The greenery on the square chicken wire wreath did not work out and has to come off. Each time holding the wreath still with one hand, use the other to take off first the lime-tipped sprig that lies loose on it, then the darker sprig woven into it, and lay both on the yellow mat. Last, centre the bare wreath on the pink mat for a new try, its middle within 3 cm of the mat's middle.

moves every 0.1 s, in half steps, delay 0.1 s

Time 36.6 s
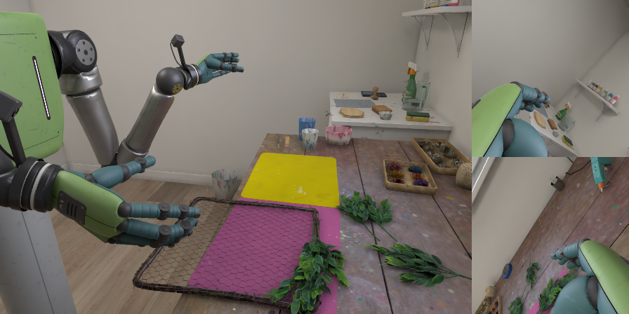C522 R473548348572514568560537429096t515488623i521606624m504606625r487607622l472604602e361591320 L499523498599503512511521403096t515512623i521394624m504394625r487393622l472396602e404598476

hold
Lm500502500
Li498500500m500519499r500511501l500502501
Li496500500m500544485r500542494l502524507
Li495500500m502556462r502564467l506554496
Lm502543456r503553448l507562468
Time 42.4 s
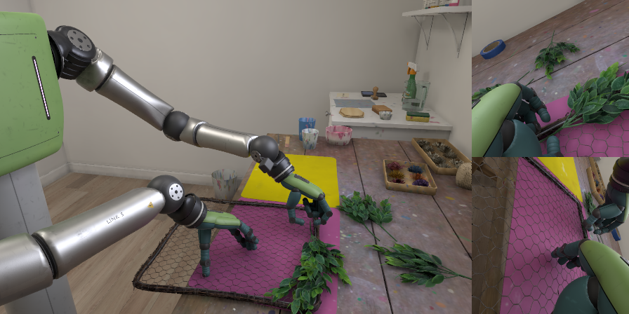C522 R491616395523595482571496570096t514486622i522608623m504606625r487607622l472604602e412566318 L541615417504596473403510522011t518471607i517435608m506457574r490460566l478461560e451570492

L501528493
Ri500491503 L500522497
Rt504509503i500490503 L500514500
Rt504510503
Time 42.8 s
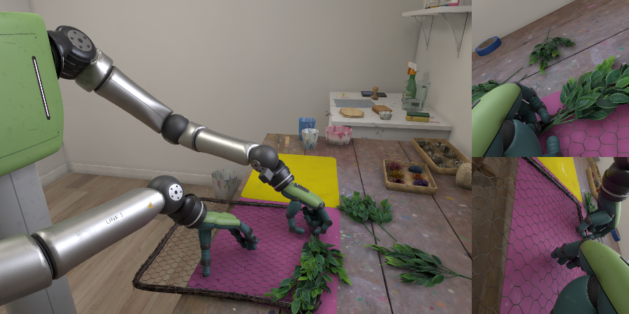C522 R491616395524595482571496571096t515486622i521607624m504606625r487607622l472604602e411566318 L541620415505596472403511522010t518471606i518435608m506457574r490460566l478461560e450572490

Ri500489503
Rt504510503
Ri501489503 L500504500
Rt504510503i501490502 L498502499
Ri501491502 L497500500
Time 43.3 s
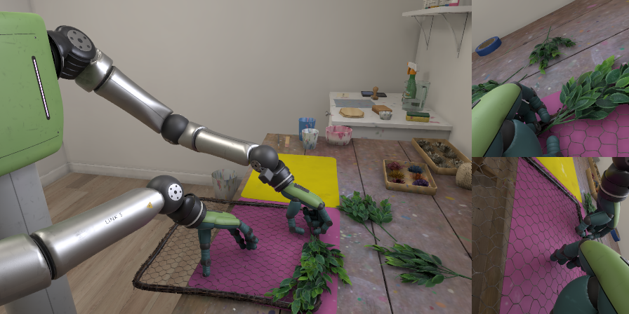C522 R491616395524595482571495571096t515487623i520602625m504606625r487607622l472604602e411566318 L541620415505596473403511522010t518471606i518435608m506457574r490460566l478461560e450572490

Ri501491502 L493500502
Ri501490503 L492502504i500499500
Rt504510503i501489503 L490502503
L492504501
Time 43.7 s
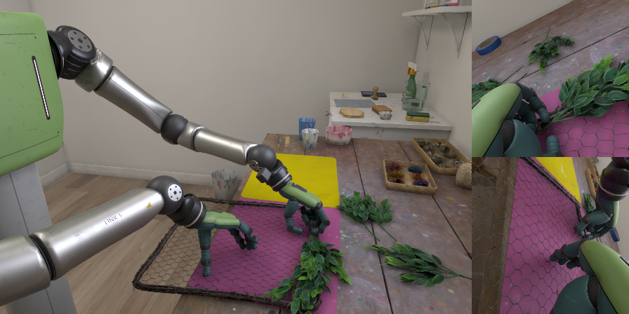C522 R491616395524595483570495571096t515487623i521602625m504606625r487607622l472604602e411566318 L539620416504596473403511522010t517471606i517435608m506457574r490460566l478461560e449572491

Ri501490502 L493506502i500501500
L495508503i500501500
Ri501491502 L497508500
Lt499502501
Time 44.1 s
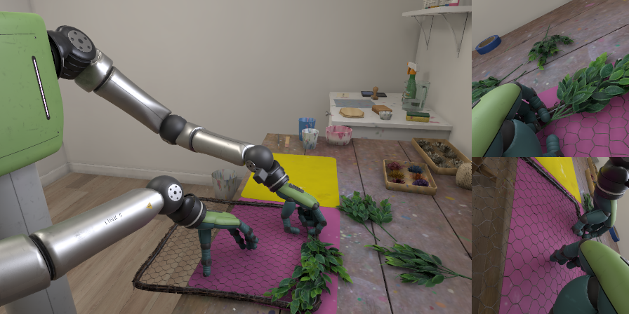C522 R491616395524595483570495571096t515487623i521602625m504606625r487607622l472604602e411566318 L538620416504596473403511522009t518470606i518435608m506457574r490460566l478461560e448573492

hold
Ri501490502 Lt499503502
Lt499500502i500503500
L500506500t500497501i501505500
L499508502i501505500
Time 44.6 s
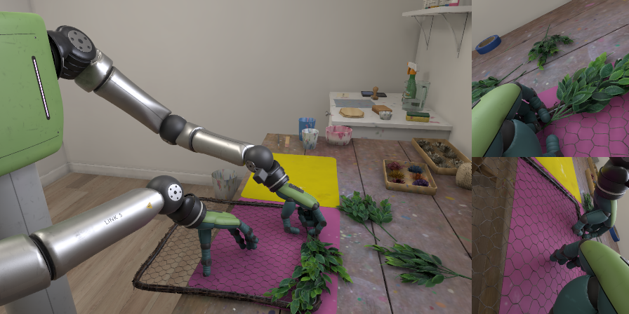C522 R491616395524595483570495571096t515488623i521602625m504606625r487607622l472604602e411566318 L538620416504596473403511522009t518470606i518435608m506457574r490460566l478461560e448573492

Lt500497501i501505500
Ri502489502 Li500505500
Lt499498501i500505500
Lt499497501i500505500
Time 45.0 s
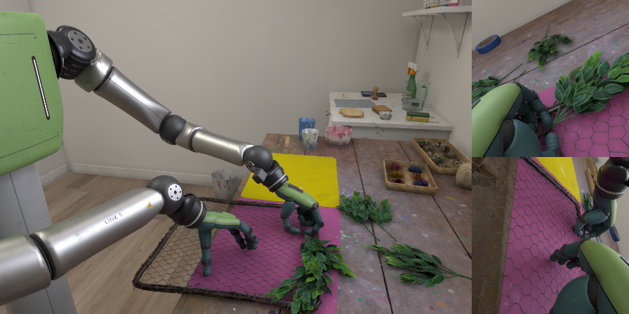C522 R491616395524595482571495571096t515488623i521602625m504606625r487607622l472604602e411566318 L537620416504596472403511522003t518467606i518442608m506457574r490460566l478461560e448573492

Ri501489503 Li501505500
Ri501488503 Lt500497501i501505500
Ri501489503 L503508500t499497501
Rt503510503 Lt499497501
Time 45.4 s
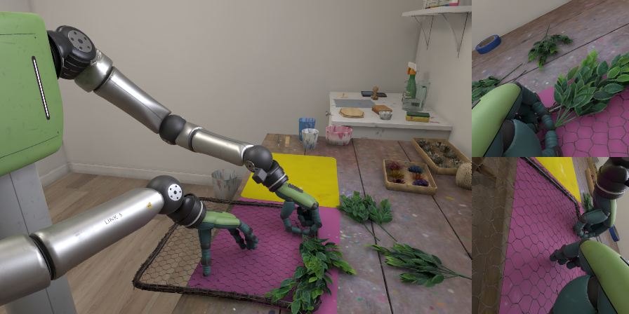C522 R491616395524595483571495571096t515488623i521602625m504606625r487607622l472604602e411566318 L537620416504596472403511522000t518464606i519448608m506457574r490460566l478461560e448573492

Lt500501500i500501499
Lt500498499i501504498m500500499r500500499l501500499
Ri501490502 Li501504497m500500497r500500497l501499498
L500504500l501500497
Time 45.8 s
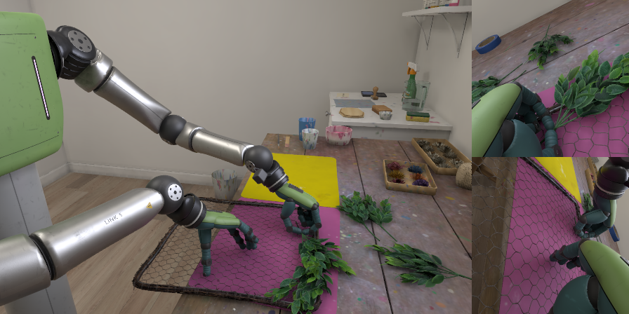C522 R491616395524595483571495571096t515488623i521602626m504606625r487607622l472604602e411566318 L537620416504596473403511522000t518464605i520450607m506457574r490460566l479461559e448573492

L500496500t500496499i500503498m500500497r500500497
L503490500m500500498r500499498l500500498
L503482500m500499498r500499498
L500476500t500496499i500504498m500500497r500499498l500499498
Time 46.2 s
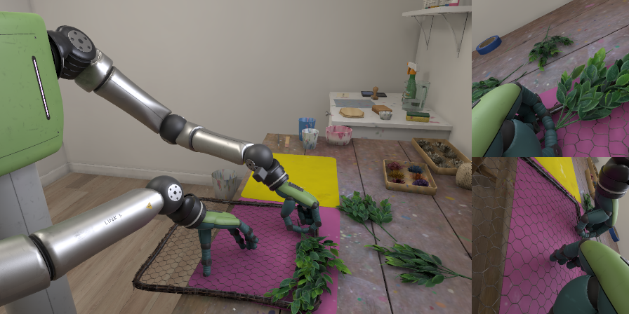C522 R491616395524595483571495571096t515488623i521602625m504606625r487607622l472604602e411567318 L537619416504596473403511522000t518463605i520450607m506457570r490459562l479461556e448573492

L497466500m500500497r500500497l501499498
L496456502m500500497l501499498e508484516
L495450503m500500497r500500497l500499498e508480519
L493454502i501504497l500500498
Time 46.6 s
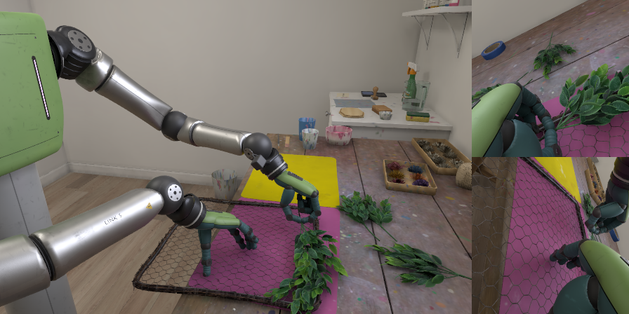C522 R491616395524595483571495571096t515488623i521602625m504606625r487607622l472604602e411567318 L536611416504596473403511522000t518463606i519450608m506456567r490459560l479460554e449570495

L496464502m500499498r500499498l500499498
L497478500
hold
Rt503510502
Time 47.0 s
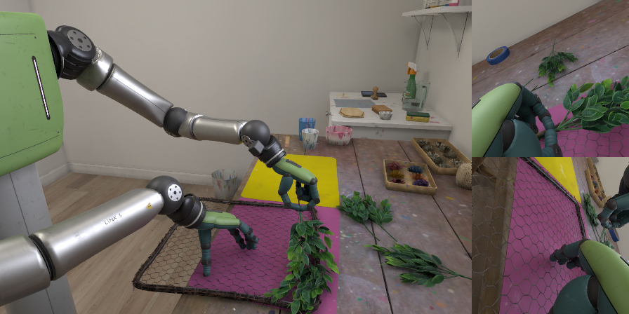C522 R491616395524595483571495571096t515488623i521602625m504606625r487607622l472604602e411567318 L535604417504596473403511522000t518463606i519450608m506455564r490458558l479459552e450568497

hold
L503500500
L503500505
Rt503510503i501490502 L505498517500498500500
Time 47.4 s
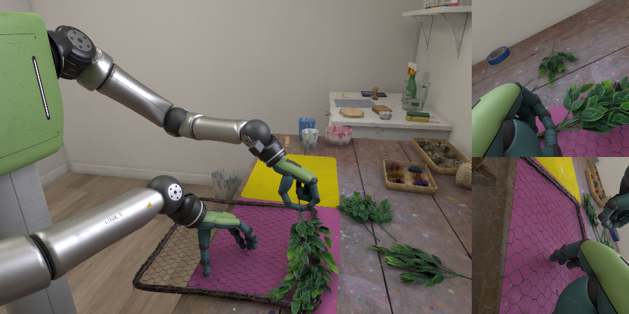C522 R491616395524595483571495571096t515488623i521602625m504606625r487607622l472604602e411566318 L535604417504596473403511522000t518463606i519450608m506455564r490458557l479458552e450568497

L512496537500496500500
L517492559498496499500
L520490579498494499500
L523490594498492499500
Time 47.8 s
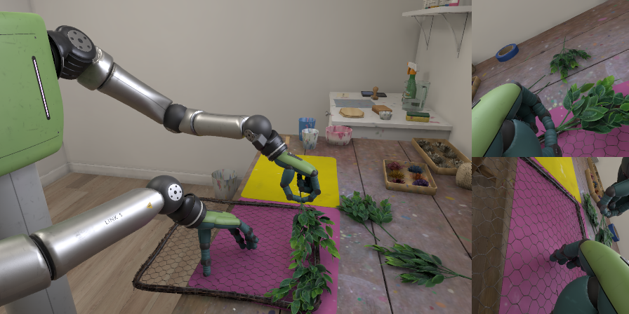C522 R491616395524595483571495571096t515488623i521601625m504606625r487607622l472604602e411567318 L538602427506596472403511519000t518463606i519450608m506455564r490458557l479458552e449566502

L526490599498492499500
L527496602498492499500
L528498601498490496500e484470546
L526502599500490497500
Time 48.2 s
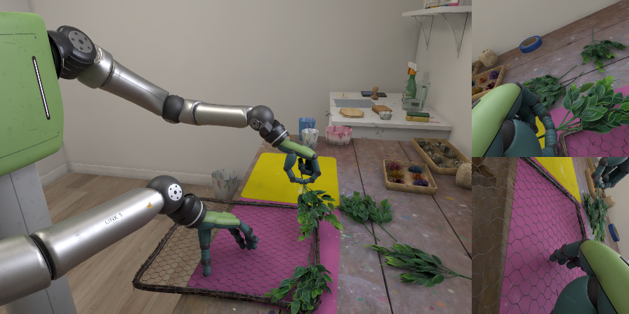C522 R491616395524595483571495571096t515488623i521601625m504606625r487607622l472604602e411567318 L544600449509595471402513513000t518463606i519450608m506455564r490458557l479458552e445561512

Rt503510503 L525504601498492499500
L525506601498492499500
L526508599500492497500
L526508599500490497500
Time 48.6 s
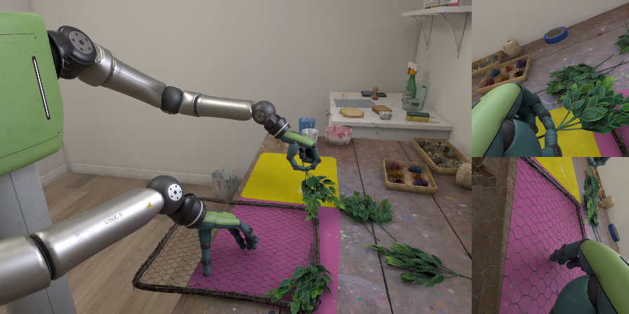C522 R491616395524595483571495571096t515488623i521602625m504606625r487607622l472604602e411567318 L550601471512595471401514506000t518463606i519450608m506455564r490458557l479458552e442555521

L527508602500490497500
L526506599498492499500t501496497m500500499r499499499
L526510597498492499500t501496498i501504498
L525518598500490497500t501495497i501505497
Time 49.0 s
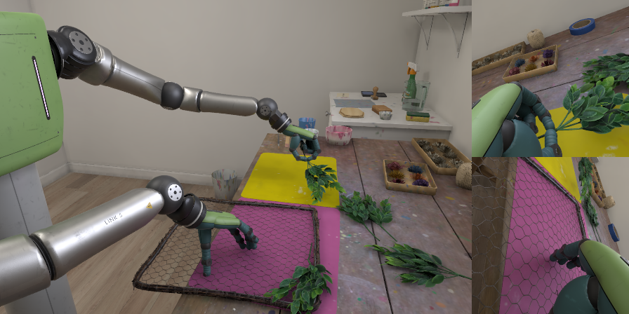C522 R491616395524595483571495571096t515488623i521602625m504606625r487607622l472604602e411567318 L556602493515594471401516499000t518463606i520450608m506455564r490458557l479458552e441552524

L519538576500492497500t501494497l500500499
L512562543t501493496i501506496
L505570514t501492496i501507496m500500499r500499499
L502556504t501491495i501508495
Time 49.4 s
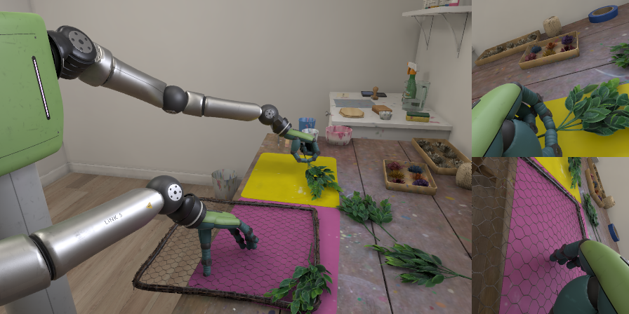C522 R491616395524595483571495571096t515488623i521602625m504606625r487607622l472604602e411567318 L559610506518594471402517495000t518463606i520450608m507455564r490457557l478458551e444555520

L502538501t500492496i500507495
L501528498t501495497i501505497
L500518500t501496498i501504498
Ri500490502 L500508500
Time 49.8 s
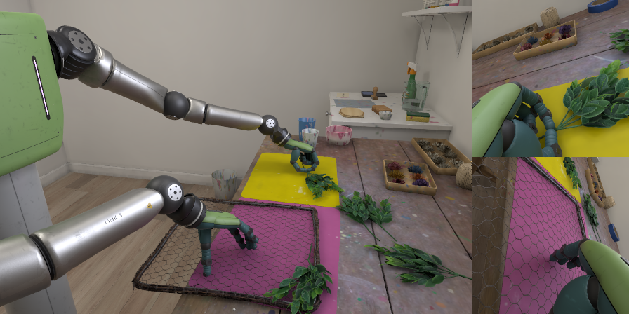C522 R491616395524595483571495571096t515488623i521602625m504606625r487607622l472604602e411567318 L559620507518594471402517495000t518463606i520450608m507455563r490457556l478458551e445559515

Rt503509503 Lm500500501
Lr500501500
hold
Lt500498499i500502499
L503500502t500499500i500501500m500500499r500499500
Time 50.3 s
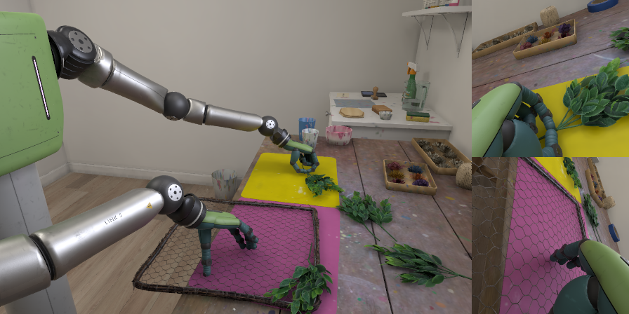C522 R491616395524595483570495571096t515488623i520602625m504606625r487607622l472604602e411567318 L559621507518594472402517495000t518463606i520450608m507455563r490457556l478458551e445559514

L503500505t500501500i500499500
L502500504t500502500i500498501
Ri501490503 L500498503t500503500i500497501
L502496504t500504500i500494500m500500502r500501501l500501501
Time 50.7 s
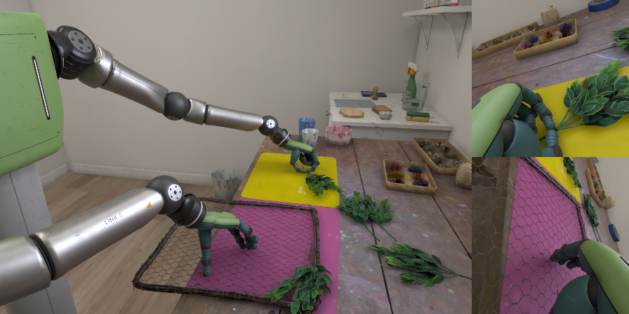C522 R491616395524595483570495571096t515488623i520602625m504606625r487607622l472604602e411567318 L559621508518594472402517495000t518464606i520449609m507455563r490457556l478458551e446559514

L503490502t499509501i498487499m500501506r500502503
Ri502490502 L502482501t499509500i498487499r500501503l501502505
Rt504509502i502492501 L499464494t499505500m500500506r500502506l501501504
Ri502493501 L498440483t500500499i499497500m500500506r500500504l501502504
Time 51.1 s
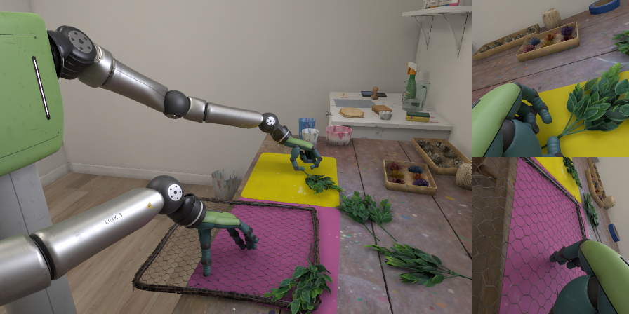C522 R491616395524595483570495571096t515488623i521601626m504606625r487607622l472604602e411566318 L559617508518594472402517495012t518473607i518436608m507456568r490458559l478460554e445558515

Ri502493501 L494438459500502500500t500498500r500500504l500500504e486470537
L486456428500506503500m500500504r500500502l500500504
Rt503509503i501491503 L481476404500508503500r500500502
Ri501489503 L482490397500508503500
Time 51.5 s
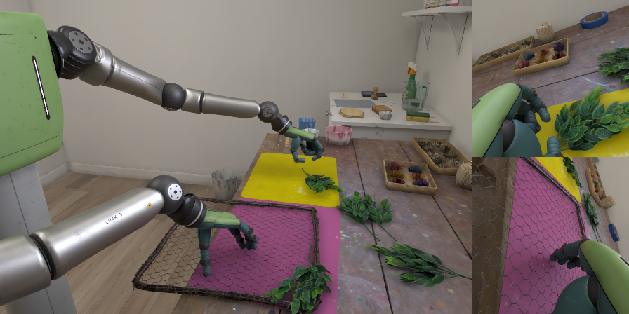C522 R491616395524595482571495571096t515488623i521602625m504606625r487607622l472604602e411566318 L558606499517594472401517497011t517472606i518435608m507456573r490459564l478461558e442553522

Ri501490502 L482498397500508503500r500500501
L480500396500508503500r500501501
L480500396500508503500
L480500396502508501500r500501501
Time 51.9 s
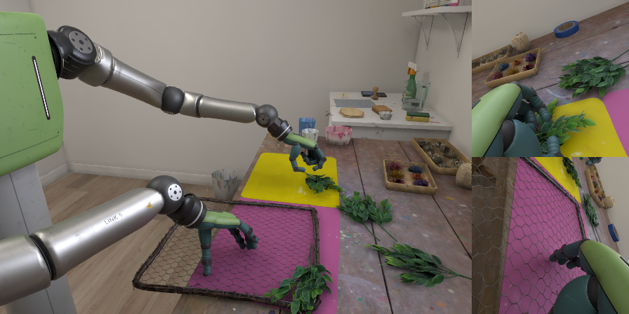C522 R491616395524595483571495571096t515488623i521601625m504606625r487607622l472604602e411567318 L552605473513595472401515504011t517471606i518435608m507456574r490459565l478461560e442555520

Ri501490503 L481500394502508501500
Ri501489503 L481500394500508503500
Ri501490502 L482500397500508503500
L480500396500508503500
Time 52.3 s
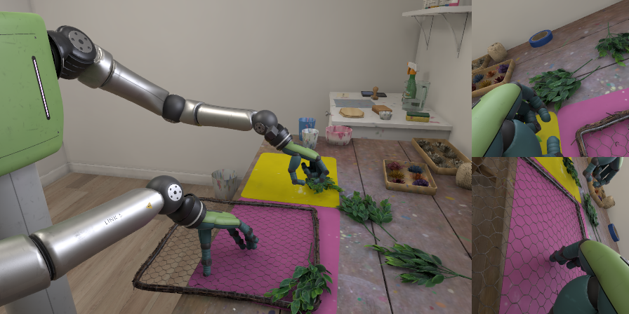C522 R491616395524595483571495571096t515488623i521601626m504606625r487607622l472604602e411567318 L547605450510595472401514510011t517471606i518435608m507456574r490460566l478461560e445561513

Ri501491502 L480500396500508503500
Ri501491502 L480500396502508501500e519518449
L480500396502508501500e522516446
Ri501490502 L482498397500508503500e521516440
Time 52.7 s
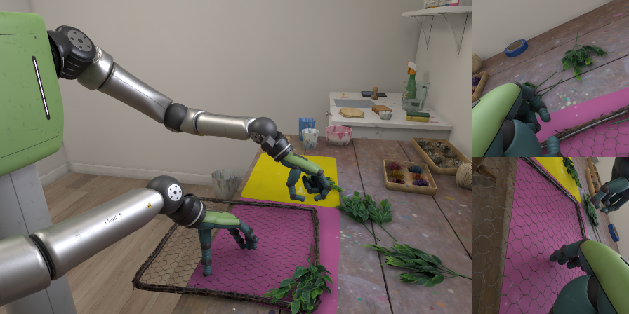C522 R491616395524595483571495571096t515488623i521602625m504606625r487607622l472604602e411567318 L543605430508596472402512515011t517471606i518435608m507456574r490460566l478461560e449566502

L480504396500508503500e518516435
Rt503508502 L479510397502506501500e515516436
L477518406500506500500
L475532419
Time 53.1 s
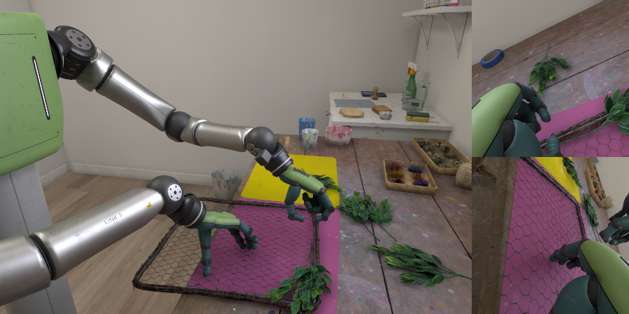C522 R491616395524595483571495571096t515488623i521601625m504606625r487607622l472604602e411567318 L538606404505596473403511521011t517471606i518435608m507456574r490460566l478461560e453569488

L478534440
L484526462
L492516484
L498508496
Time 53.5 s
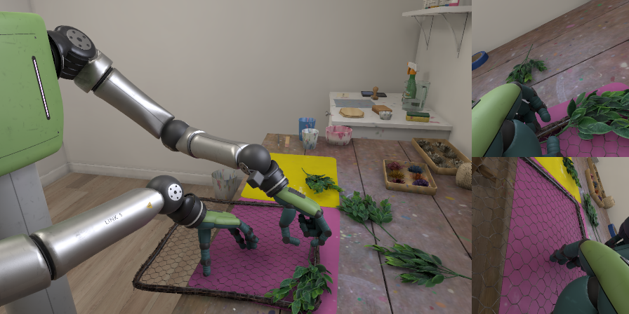C522 R491616395524595483571495571096t515488623i521601625m504606625r487607622l472604602e411567318 L533612393505596472403511522011t517471606i518435608m507456574r490460566l478461560e452573478

hold
Rt503509503
hold
hold
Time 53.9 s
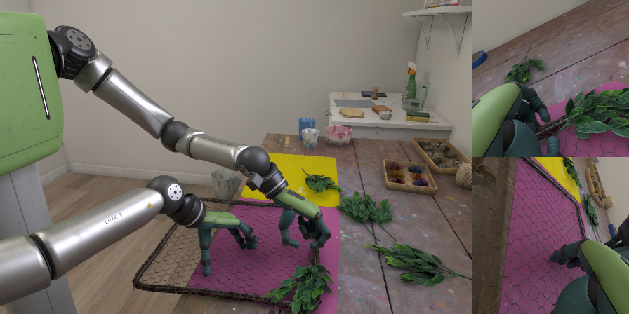C522 R491616395524595483571495571096t515488623i521601625m504606625r487607622l472604602e411567318 L533612393505596472403511522011t517471606i518435608m507456574r490460566l478461560e452574478

hold
L503502500
hold
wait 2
Ri502490502 L503510492
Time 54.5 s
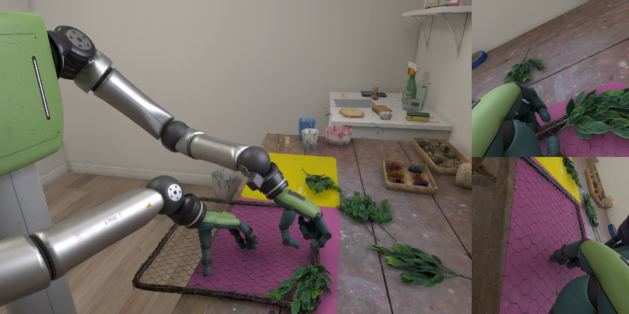C522 R491616395524595483571495571096t515488623i521601625m504606625r487607622l472604602e411567318 L533612393505596472403511522011t517471606i518435608m507456574r490460566l478461560e452574477

L504520485
L502528481
L504530482
L503530490
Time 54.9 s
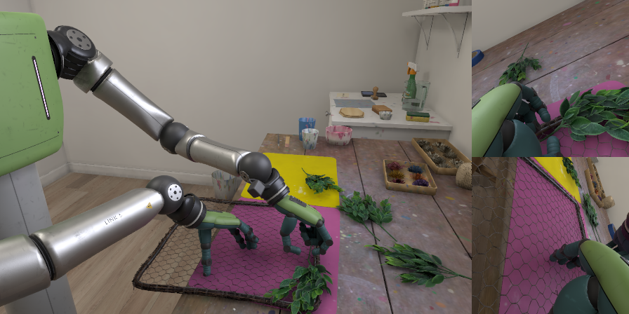C522 R491616395524595483571495571096t515488623i521601625m504606625r487607622l472604602e411567318 L534616390505596472403511522011t517471606i518435608m507456574r490460566l478461560e452574474

L501522496
L500514500
Ri501490502
hold
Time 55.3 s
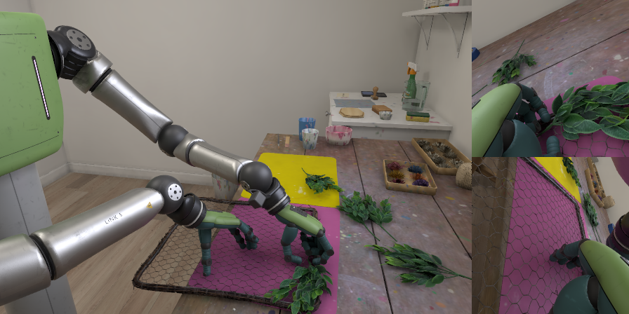C522 R491616395524595483571495571096t515488623i521601625m504606625r487607622l472604602e411567318 L534620389505596472403511522011t517471606i518435608m507456574r490460566l478461560e451575472

hold
Rt503508502 L500504500t500497500i500503500
L500500500t500495500i500505500
hold
Li500505500
Lt500498500i501505500
Li501505500
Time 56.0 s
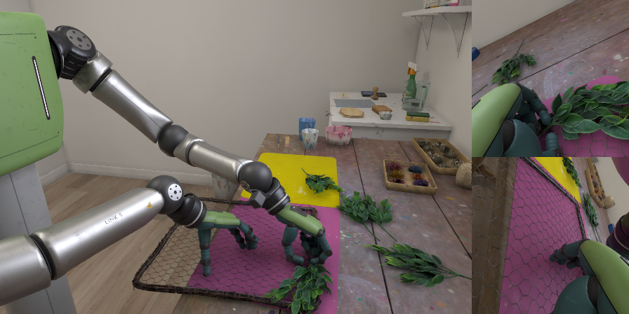C522 R491616395524595483571495571096t515488623i521601625m504606625r487607622l472604602e411567318 L534620389505596472403511522005t517467606i518439608m507456574r490460566l478461560e451575472

Lt500498500i501505500
Rt502509503 Lt500497500i500505500
Lt500497500i500505500
Lt500497500i500499500
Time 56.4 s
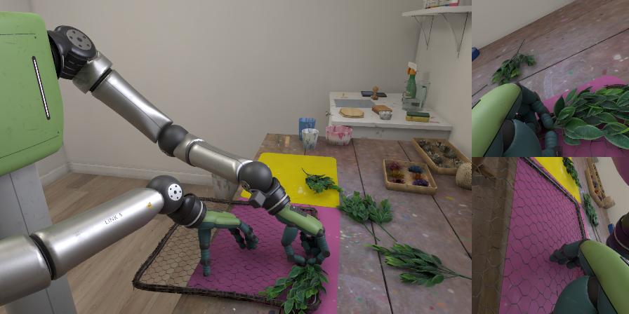C522 R491616395524595483571495571096t515488623i521601625m504606625r487607622l472604602e411567318 L534620389505596472403511522000t517465606i519446608m507456574r490460566l478461560e451575472

Lt500497500
Lt500501500i500501499
Lt501497498i501506498m500500498r500500499l501500499
Lm500500497r500500498l501500498
